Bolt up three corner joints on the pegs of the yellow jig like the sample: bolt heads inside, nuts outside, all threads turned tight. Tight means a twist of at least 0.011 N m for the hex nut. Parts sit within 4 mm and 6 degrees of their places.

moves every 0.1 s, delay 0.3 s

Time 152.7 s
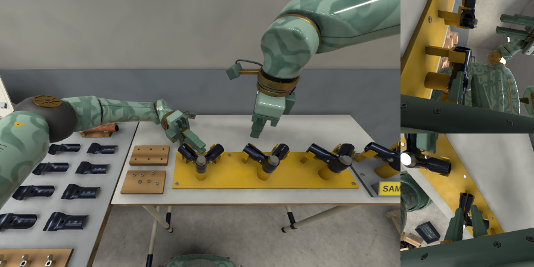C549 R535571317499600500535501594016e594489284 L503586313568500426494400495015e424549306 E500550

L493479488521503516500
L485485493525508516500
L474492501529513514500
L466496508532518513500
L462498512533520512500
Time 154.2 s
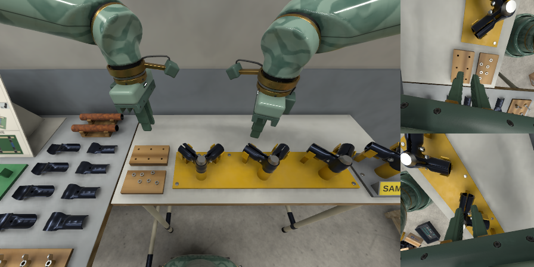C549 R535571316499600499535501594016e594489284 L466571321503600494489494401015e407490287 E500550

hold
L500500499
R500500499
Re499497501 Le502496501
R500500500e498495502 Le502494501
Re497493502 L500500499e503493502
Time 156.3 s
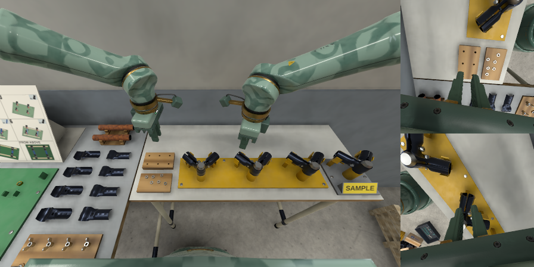C549 R535599327500600499535501594016e588504298 L464599333500600499485499401015e412505300 E500550

R500499499e499497500 Le501497500
hold
hold
hold
hold
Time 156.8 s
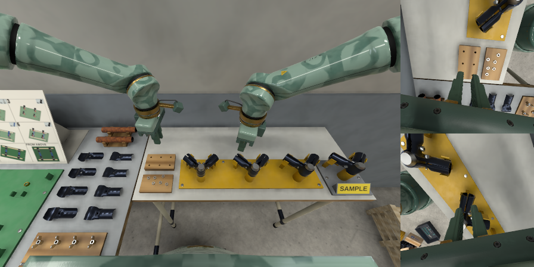C549 R535604329500600500535500594016e587508301 L464604334500600499486499401015e413508302 E500550

hold
hold
B495501507
B485503523
B475505539
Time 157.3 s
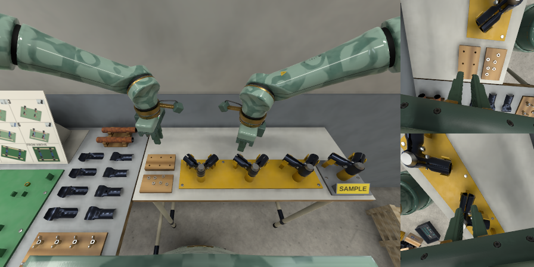C549 R535604329500600500535500594016e587507301 L464604334500600499486499401015e413508302 E500550

B470506545
B475505538
B486502522
hold
hold
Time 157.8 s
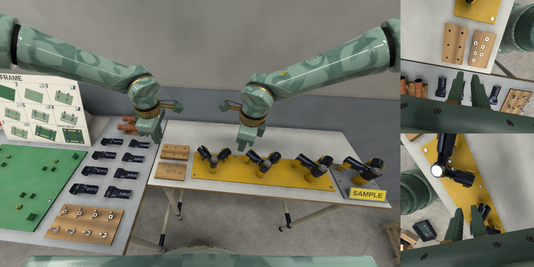C549 R536604329500600500535500594016e589507302 L464604335501600499486499401015e416508306 E500550

R500500501
hold
hold
hold
hold
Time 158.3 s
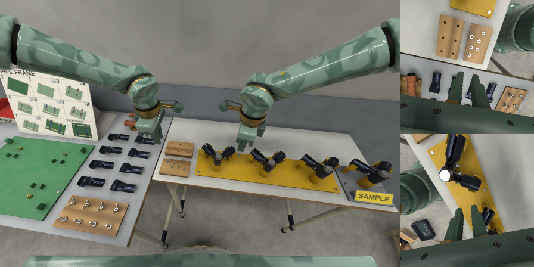C549 R535604329500600500535500594016e587507301 L464604334500600499486499401015e413508302 E500550

hold
hold
L500506499e497509502
L500514499e495517504
L499525500e494527506
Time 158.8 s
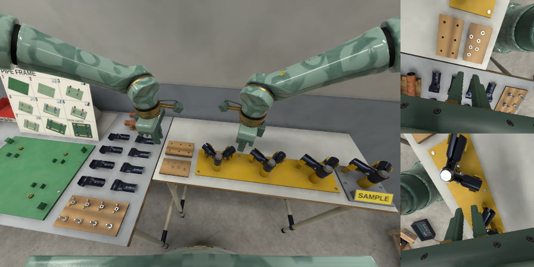C549 R535604329500600500535500594016e587507301 L464604334500600499486499401015e413508302 E500550

Re500500500 L499533499501500500500e494535506
L499539498e496538506
L500539499
L500534499501500500500
L500526499
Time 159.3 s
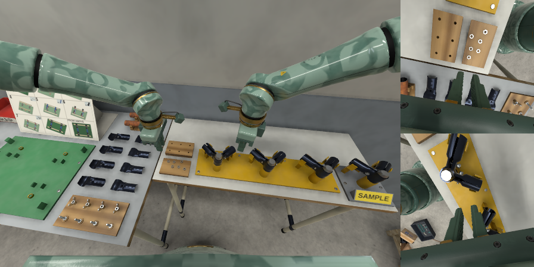C549 R535604329500600500535500594016e587507301 L464617334500600499485499401015e411519305 E500550

L500517500
L499510500e499510500
L499504499e496508499
Le499503500
hold
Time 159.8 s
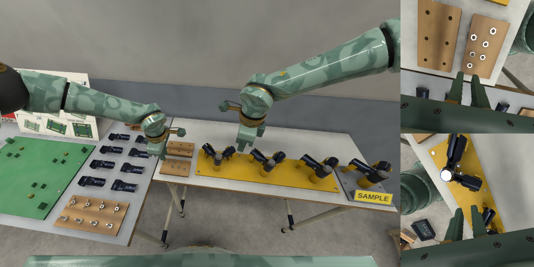C549 R535604329500600500535500594016e587508301 L464632334500600500485500401015e413532307 E500550

L501499500
hold
hold
L504503499
L507508497
L508512497
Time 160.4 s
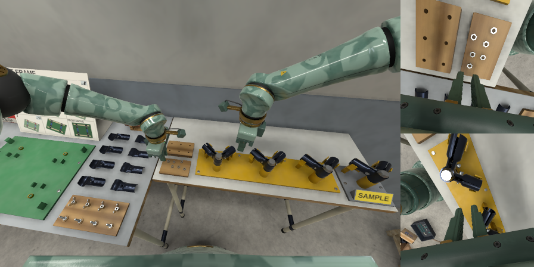C549 R535604329500600500535500594016e587507301 L464632334500600500485500401015e412533307 E500550

L507513497500501500500
L504510499
L501507499
hold
hold
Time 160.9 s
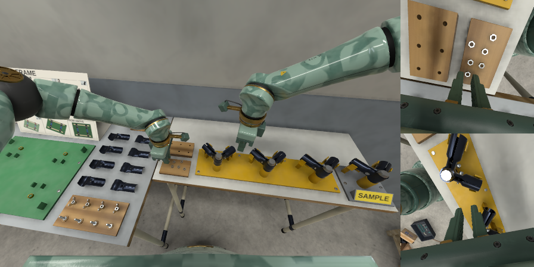C549 R535604329500600500535500594016e587507301 L467637333500600500485500401015e415537308 E500550

hold
L500500500500500500485
hold
hold
hold
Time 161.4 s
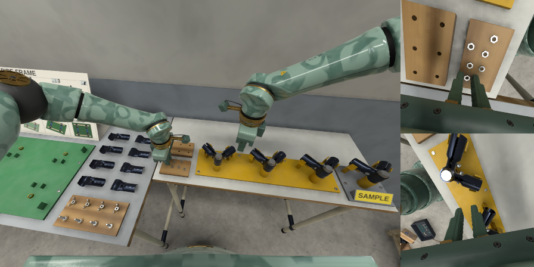C549 R535604329500600500535500594016e587507301 L467639333500600500485500401015e416538308 E500550

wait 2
L500497500
L500492500
L500483499
R499500499 L500474499
R491501497500503500500e497505503 L496465498500498500500
R481503496500507500500e492511507 L490460497500496500500
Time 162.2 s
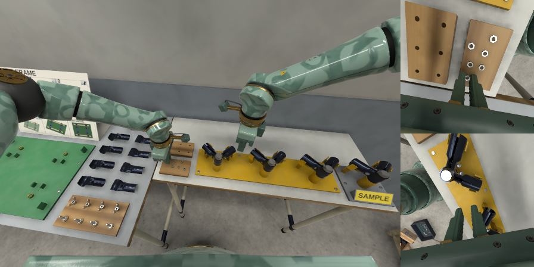C549 R535604329500600500535500594016e587507301 L467636333500600500484500401009e415537308 E500550

R467505493500512500500e478511511 L478461494499492501500
R455506491501517500500e466510513 L465466491499487501500
R446508489501519499500e458511513 L453472489500483500500e455484474
R443510488500520500500e452513511 L446475487500480500500e449493466
R445513488500519500500 L447479486499480500500e451502462
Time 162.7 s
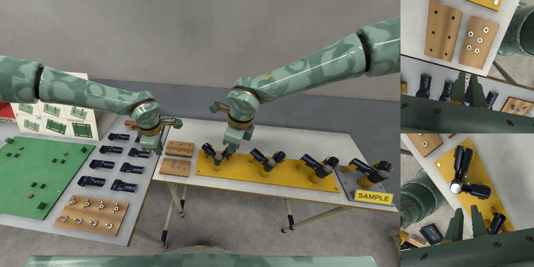C549 R524606327500600499547501588016e582511304 L460617331500600500493500400009e407524304 E500550

R449516491501517500500 L453481488499481500500e459506463
R457525495501512501500 L465486491499486501500
R466534498500507501500 L477491494500491501500
R478536500 L488496498500495501500
R487534501501501500500 L496499499
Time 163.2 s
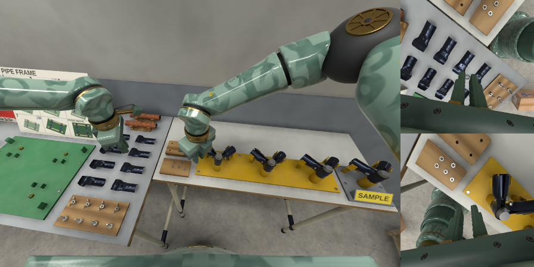C549 R496613322501600500574500567016e557518309 L434605325501600500528500404009e383521286 E500550

R495524501
R499515500
R501506500
hold
hold
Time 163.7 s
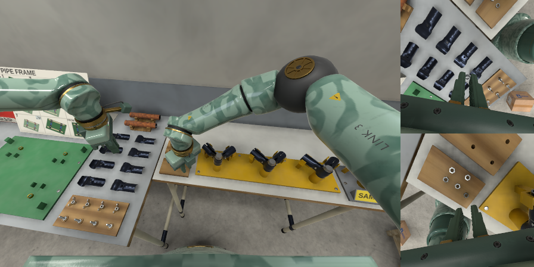C549 R487630321501600500577500564016e544533309 L430603324500600500534500406009e378521281 E500550

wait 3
R501500500
hold
hold
R500499500
hold
R500500500
R498502502
R496505504
R495508507e498515499
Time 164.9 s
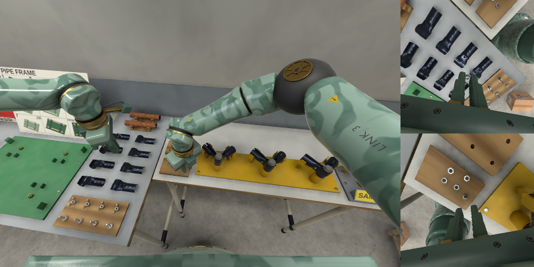C549 R487631322500600500577500564016e544534309 L430603324500600500534500406009e378521281 E500550

R494510508500501501500e499519499
R495510506e498514498
R497509503e496510498
R498507501
R500504500 L500500499
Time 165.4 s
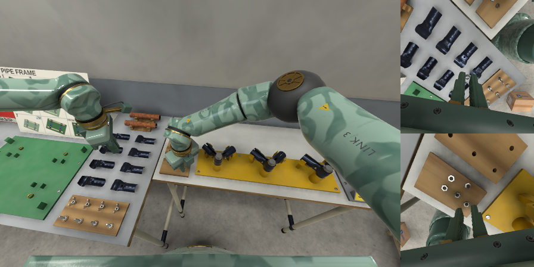C549 R485634325500600500577500563016e543540309 L430603324500600500534500406009e378521281 E500550

hold
R501500500
R500500499500500500484
hold
hold
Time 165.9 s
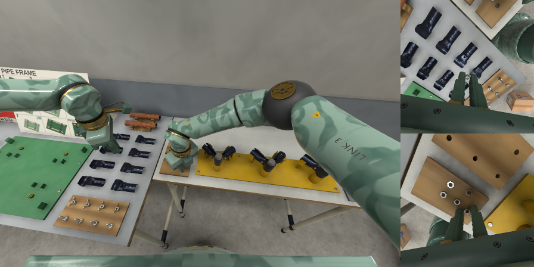C549 R484638326500600500578500563016e542543308 L430604324500600500534500406009e378521281 E500550

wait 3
R500496500
R500491500
R500480500
R500469500
R501457500 L502499501
